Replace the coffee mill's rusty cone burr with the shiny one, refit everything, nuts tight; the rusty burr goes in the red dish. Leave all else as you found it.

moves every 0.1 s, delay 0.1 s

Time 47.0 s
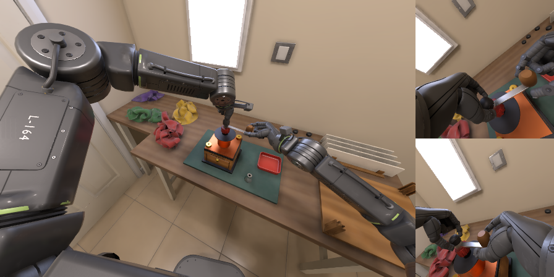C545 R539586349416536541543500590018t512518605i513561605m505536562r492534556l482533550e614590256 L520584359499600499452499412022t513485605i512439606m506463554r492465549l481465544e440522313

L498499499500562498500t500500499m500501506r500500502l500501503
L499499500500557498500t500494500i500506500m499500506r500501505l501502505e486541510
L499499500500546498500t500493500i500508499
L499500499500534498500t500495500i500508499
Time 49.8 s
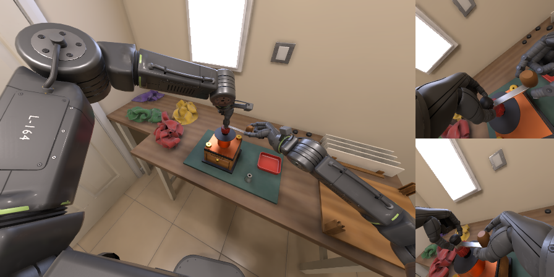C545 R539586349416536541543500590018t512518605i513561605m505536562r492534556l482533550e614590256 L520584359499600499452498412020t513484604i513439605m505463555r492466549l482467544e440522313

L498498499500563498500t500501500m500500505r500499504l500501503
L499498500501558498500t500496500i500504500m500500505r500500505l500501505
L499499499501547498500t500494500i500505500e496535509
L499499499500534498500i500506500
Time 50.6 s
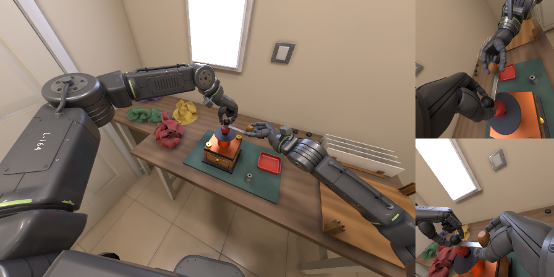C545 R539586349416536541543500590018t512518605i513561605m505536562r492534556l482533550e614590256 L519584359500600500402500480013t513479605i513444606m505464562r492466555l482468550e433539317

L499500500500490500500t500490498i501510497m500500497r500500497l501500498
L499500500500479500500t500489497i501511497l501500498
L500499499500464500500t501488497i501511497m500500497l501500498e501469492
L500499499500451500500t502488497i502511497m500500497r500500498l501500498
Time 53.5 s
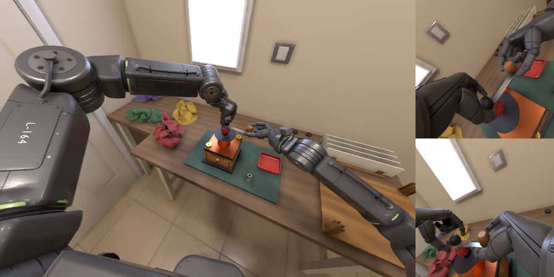C545 R539586349416536541543500590018t512518605i513561605m505536562r492534556l482533550e614590256 L520584359498600499418498443022t512485605i512438606m505463558r492467552l482467547e433532315

L499500499500534498500i500506500
L499499498500520499500t500494500i500507500
Lt500498499i500503499
Lt500493498i501507498m500500499r500500499l500500499
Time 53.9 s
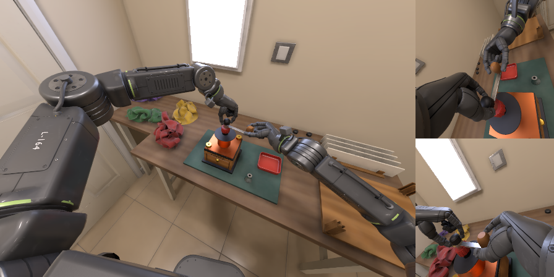C545 R539586349416536541543500590018t512518605i513561605m505536562r492534556l482533550e614590256 L519584359500600500402500478013t512479605i512443606m505463563r492466555l482467550e433538317

L499500499500499500500t501489497i502511497m500500497r500500497l500500498
L499499499500490500500t501488497i502511497
L499499500500479500500t501487497i502512497m500500497l501500498
L500499499500464500500t501489497i501510497m500500497r500500498l501500498e501469492
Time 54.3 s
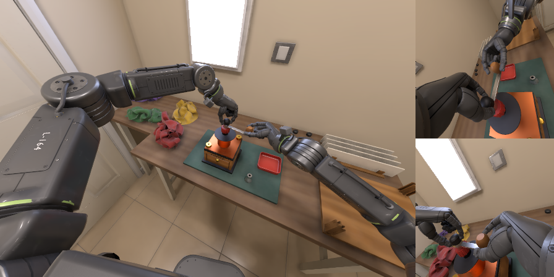C545 R539586349416536541543500590018t512518605i513561605m505536562r492534556l482533550e614590256 L519584359500600500404500473012t512478605i513444605m505463560r492466553l482467548e432537316

L500499499500451500500t500494499i500506499r500500498
L500499499500442500500t501493498m500500497r500500498l500500498
L500499500501436499500t502492498i501508498r500500498l500500498
L500499501501434499500t502490498i501510497m500500498
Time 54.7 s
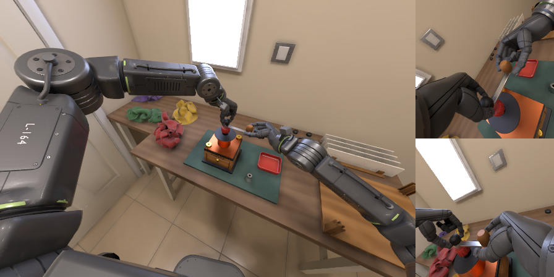C545 R539586349416536541543500590018t512518605i513561605m505536562r492534556l482533550e614590256 L520584359499600499433498425012t511478604i513444606m506463556r492466551l483467546e437522313

L500499501501434500500t502489498i501511497m500500498r500499498l500499498e550477493
L500499501501437500500t503488497i502511497m500500498
L499499500501442500500t503486496i502512496
L499499499501453500500m500499499r499499499l500499499
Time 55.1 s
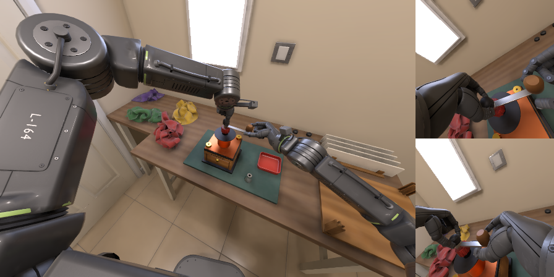C545 R539586349416536541543500590018t512518605i513561605m505536562r492534556l482533550e614590256 L519584360500600499503499400012t512478605i513445605m506463554r492465549l482466544e453516311

L499499498500467501500t502490498i501509498e534498495
L499499498500489501500t500497500i500503500m500500501r500500499
L499499498500512500500t500501500i500499500m500501501r501501501l500501501
L499499498500534500500t500501500i500499500
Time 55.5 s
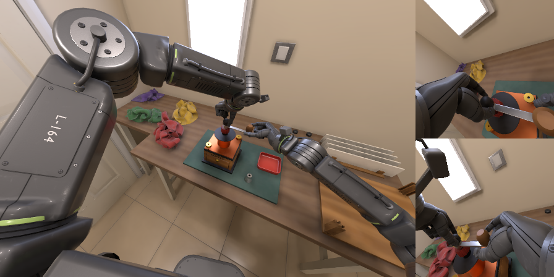C545 R539586349416536541543500590018t512518605i513561605m505536562r492534556l482533550e614590256 L519584360500600500535500406013t512479605i513444606m506463554r492465548l482465543e459515310

L499500498500549500500t500502500i500498500e454511508
L498500498500558500500t500502500i500498500
L498499498500564499500t500506500i500494500m500500501r500500501
L498499498500566499500t500505500m500500504r499500502l501501502
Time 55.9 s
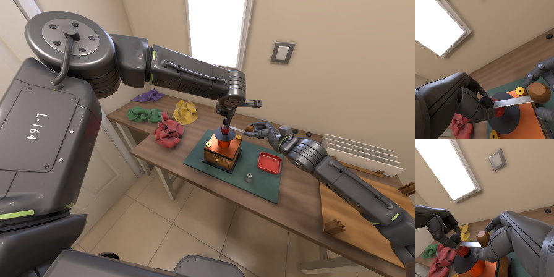C545 R539585349416536541543500590018t512518605i513561605m505536562r492534556l482533550e614590256 L520584359499600499480499402016t512481605i513442606m506463554r492466549l482466544e444519312

L499499498500566499500t501503500m500500505r499500505l501502502
L499499499501563499500m500500505l500501504e475538510
L499498499500558498500t501494500i500504500m500500505r500500504l500500504
L499499500500547498500t500493500i500506500
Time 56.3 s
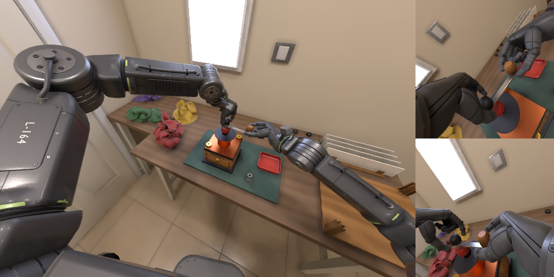C545 R539585349416536541543500590018t512518605i513561605m505536562r492534556l482533550e614590256 L520584359498600500418498443022t513485605i513437606m506463560r492466553l482468548e433531315

L499499499500534498500i500506500
L499499499500520499500t500494500i500506500
Lt500500499i500506500
Lt500498499i500503499
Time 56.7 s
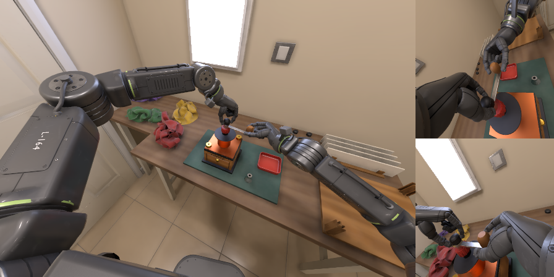C545 R539586349416536541543500590018t512518605i513561605m505536562r492534556l482533550e614590256 L519583359500600500402500479013t513479605i513443606m506463563r492466555l482467550e433539317

L499500499500498500500t500493498i501507498m500500499l500500499
L499500499500490500500t500487497i501510497m500500497r500500497l500500498
L499499499500479500500t501486497i502512497l501500498e498484496
L500499499500464500500m500500497l501500498
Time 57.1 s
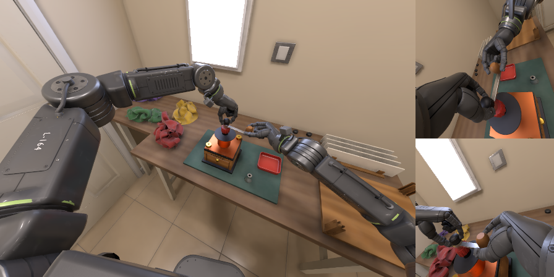C545 R539586349416536541543500590018t512518605i513561605m505536562r492534556l482533550e614590256 L519584359500600500404500473012t513478604i513445605m506463561r492466554l482467549e433537316

L500499499500451500500m500500497r500500498l501499498
L500499499500441500500t501489497i501511497r500500498e520454488
L500499500501436499500t502487497i501512496m500500497r500500498l500500498
L500499501501434499500t503487497r500500498l500500498
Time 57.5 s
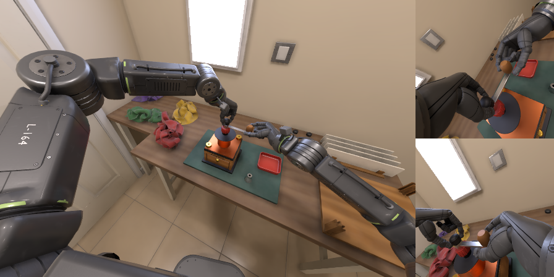C545 R539586349416536541543500590018t512518605i513561605m505536562r492534556l482533550e614590256 L520584359499600499434498425011t511478604i513445606m506463557r492466551l483466546e438523313

L500499501501434500500m500500497r500500498e550477493
L499499501501437500500r500500498l500499498
L499499500501442501500
L499499499501453501500m500499498r500499499e544499496
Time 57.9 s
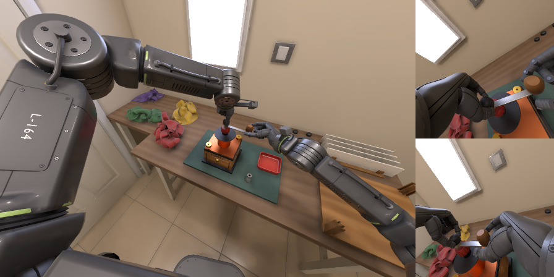C545 R539586349416536541543500590018t512518605i513561605m505536562r492534556l482533550e614590256 L519584360500600499503499400011t512478605i513445605m506463554r492466549l482466544e453516311

L499499498501465500500e536498494
L499499498500480500500
Lt503489497i501509497r499499499l500499499
L499499499500497500500t503492499i500506499
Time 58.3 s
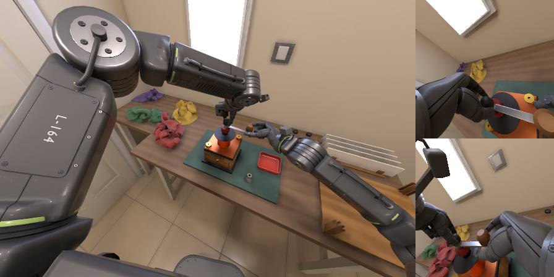C545 R539585349416536541543500590018t512518605i513561605m505536562r492534556l482533550e614590256 L519583360500600500541500409012t512478605i513445605m506462553r492465548l482466543e462515309

Lt503493499i500504499m500500502r500499500l500500501
Li501505499m500501502r500500502
Lt502494499m500501503l500501502
L499499499500506500500t501497499i500503499m500500501r500500501l500500501
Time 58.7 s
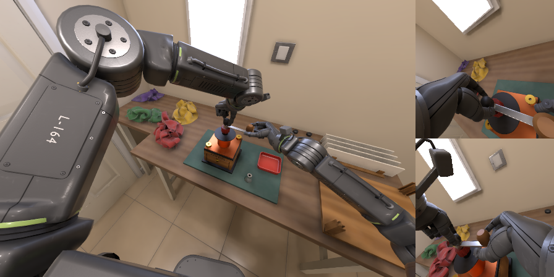C545 R539585349416536541543500590018t512518605i513561605m505536562r492534556l482533550e614590256 L520583360500600500542500409012t513478605i513444606m506463554r492465549l482465544e462515309

L499499499500515500500t499500500i499500500m500500499r500500499l500499499
L498499499500529500500t500501500i500499500e476497502
L498499498500543500500t500502500i500499500e460505507
L498499497500555500500t500502500i500498500m500499499r500500499
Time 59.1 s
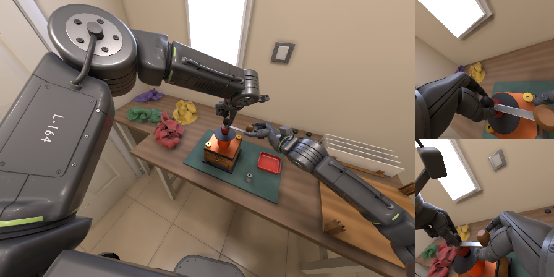C545 R539585349416536541543500590018t512518605i513561605m505536562r492534556l482533550e614590256 L519583360500600500522500402014t513479605i512443606m506463554r492465548l482465543e455515310

L499499497500562500500t500503500i500497500
L498499498500565499500t500505500i500494500m500500503r500500502l500500501
L499500498500566499500m500500505r500500503l501502504
L498499499500564499500i500497500r500501503l500501503
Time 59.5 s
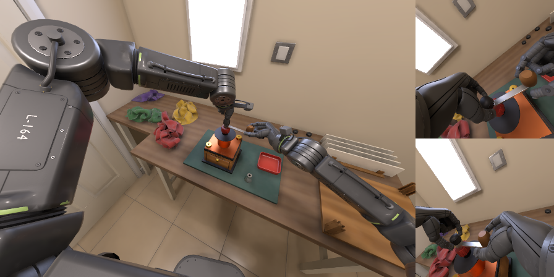C545 R539586349416536541543500590018t512518605i513561605m505536562r492534556l482533550e614590256 L520584359499600499452499412020t513483605i512438606m506463555r492465549l481465544e438523313

L498499499500561499500t500501500m499500505r500503503l501502504
L498499500500552498500t500493500i500506500m499501505r500501505l500501504
L499499499500541498500
L499499499500527498500i500507500l500500502
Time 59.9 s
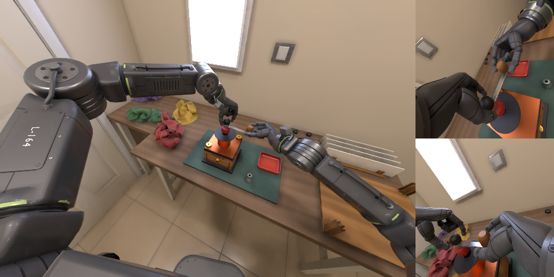C545 R539586349416536541543500590018t512518605i513561605m505536562r492534556l482533550e614590256 L520583359499600500407499463018t513482605i512439606m505463561r492467554l482467549e433536316

Lt500494500i500507500
Lt500499500i501507500
Lt500498499i501504499
L499500499500494500500t500493498i501508498m500500499r500500499l500500499e501493499
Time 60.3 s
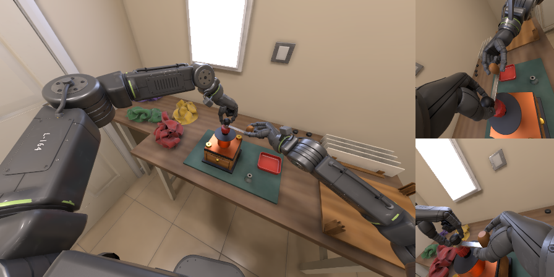C545 R539586349416536541543500590018t512518605i513561605m505536562r492534556l482533550e614590256 L519583359500600500402500479013t513479605i513444606m505464562r492466555l482467550e433539317

L499500499500485500500t500487496i501511496m500500497r500500497l501500498
L500500499500471500500t501485496i502512496
L500499499500457501500m500500497l501500498
L500499499500446500500m500500497r500500498l501500498
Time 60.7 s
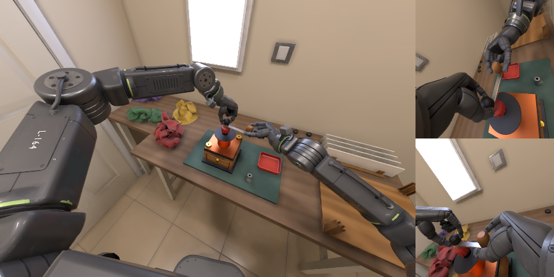C545 R539586349416536541543500590018t512518605i513561605m505536562r492534556l482533550e614590256 L520583359500600500409500459011t512478604i513445605m505463560r492466553l482467548e433532315

L500499499500439500500t503487497r500500498e527456489
L500499500501435499500m500500497r500500498l500500498
L500499501501434500500
L500499501501435500500t504487497m500500498r500500498l500500498e553481493
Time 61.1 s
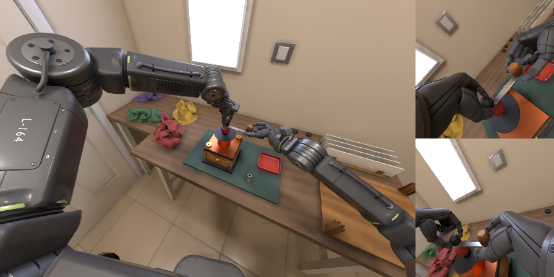C545 R539586349416536541543500590018t512518605i513561605m505536562r492534556l482533550e614590256 L520584359500600499458499409011t511478604i514445605m505463556r492466551l483467546e443519312

L499499501501439500500m500500498r500500498
L499499500501447500500
L499499499501459501500e540500496
L499499498500473501500i501511497m500499499r500499499l500499499
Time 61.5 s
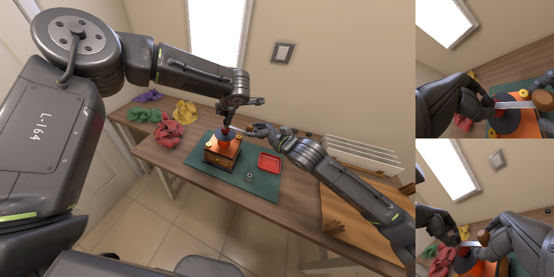C545 R539586349416536541543500590018t512518605i513561605m505536562r492534556l482533550e614590256 L519583360501600500525500403011t513478605i514445605m505463554r492467549l482467545e458516310

L499499498500486501500e518498496
L499499498500494500500
hold
Lm500500499r499499499l500499499
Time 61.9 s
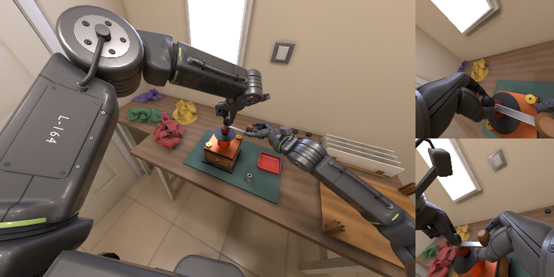C545 R539586349416536541543500590018t512518605i513561605m505536562r492534556l482533550e614590256 L519583360500600500542500409012t514478605i513445605m505462553r492466548l482466544e462515309

hold
hold
L499498499
L499497499
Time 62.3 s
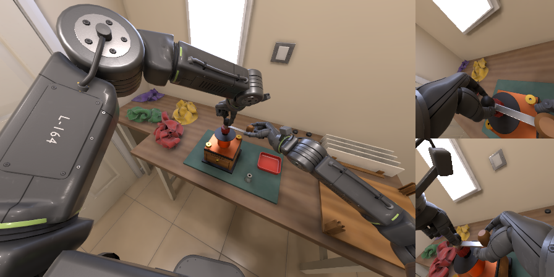C545 R539586349416536541543500590018t512518605i513561605m505536562r492534556l482533550e614590256 L519583360500600500542500409012t514478605i513445605m505462552r491465547l482465543e463515309

L499495499
L499495499
L499495499
L499495499
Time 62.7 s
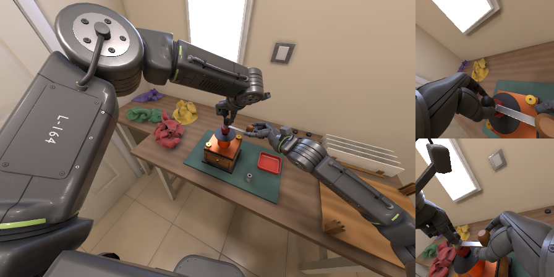C545 R539586349416536541543500590018t512518605i513561605m505536562r492534556l482533550e614590256 L520582360500600500542500409012t514478605i513445605m505462552r491465547l482465543e462515309

hold
hold
hold
L498494499
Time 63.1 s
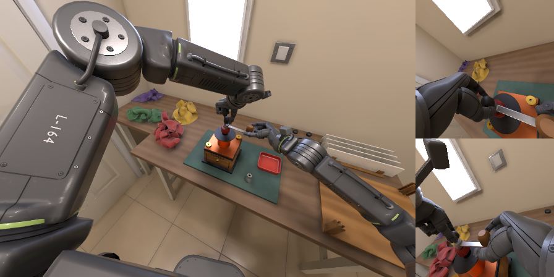C545 R539586349416536541543500590018t512518605i513561605m505536562r492534556l482533550e614590256 L520581360500600500542500409012t514478605i513445605m505462552r491465547l482465543e462515309

L497490499
L490489499500502500500
L482492498500504500500
L470497499500507500500
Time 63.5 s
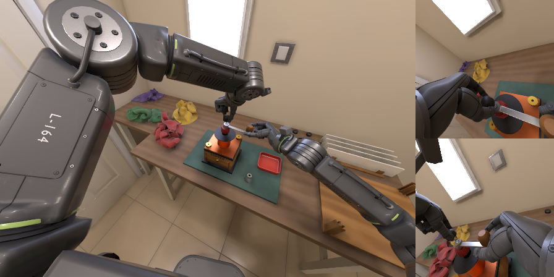C545 R539586349416536541543500590018t512518605i513561605m505536562r492534556l482533550e614590256 L517578360500600500540500409012t514478605i513445605m505462552r491465547l482465543e459513308

Rt500497500i500503500 L459502499500509500500e459493498
Rt500496500i500504500 L448505499500511500500e448494496
Rt500497500i500502500 L443509498500513500500e442497494
R499499499500498498500i500501500 L448518498499515500500
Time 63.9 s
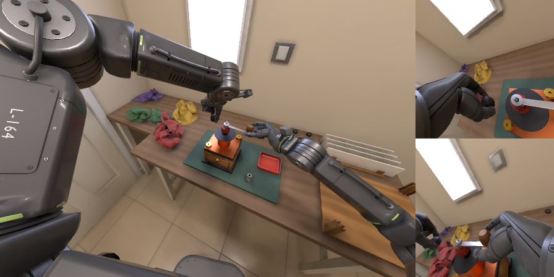C545 R539586349416536541543500590022t512515605i513564605m505536562r492534556l482533550e614590256 L502580360500600501529501404012t514478605i513445605m505462552r491465547l482465543e442510307

R500499500499497496500 L458530498499515500500e451520503
R500498500499495494500 L473545499499515500500e463534511
R501498501499493492500 L485557499500515500500e472548517
R501498501499491490500 L494564499500516500500e480554518
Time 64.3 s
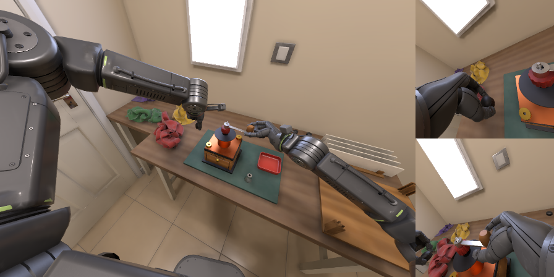C545 R539586349416541536538498592023t512515605i513564605m505536562r492534556l482533550e616586257 L491594360500600500511500401012t514478605i513445605m505462552r491465547l482465543e428520309

R501497501499489488500 L498566498500515500500e487556517
R501496500499487486500 L499565498500515500500e491550513
R501496500499486484500 L500562498500514500500e492551510
R501497501498485483500 L500556499501512500500
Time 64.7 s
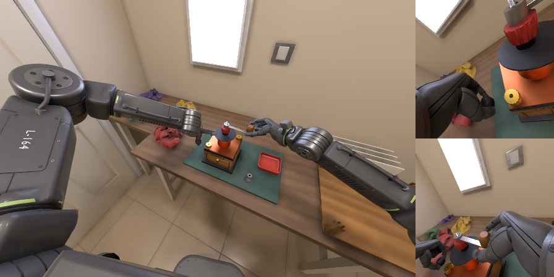C545 R539585349420555523524494597023t512515605i513564605m505536562r492534556l482533550e618577260 L490616359499600499493499400012t514478605i513445605m505462552r491465547l482465543e424538314

R501497501498485483500 L499549499501510499500
R501496501498484483500 L499541499
R500496500499484482500 L500534499
R500496500499484482500 L500525499500501500500
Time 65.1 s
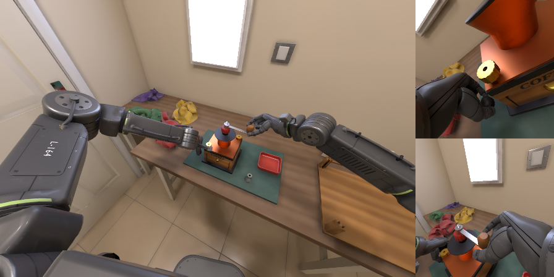C545 R540585350430571508505493600023t512515605i513564605m505536562r492534556l482533550e617570265 L490632359500600500484500401012t514478605i513445605m505462552r491465547l482465543e424549315

R500497500499484483500 L500517499
R500497501498485484500 L500509499
R499497500498487485500
R500497500499488487500
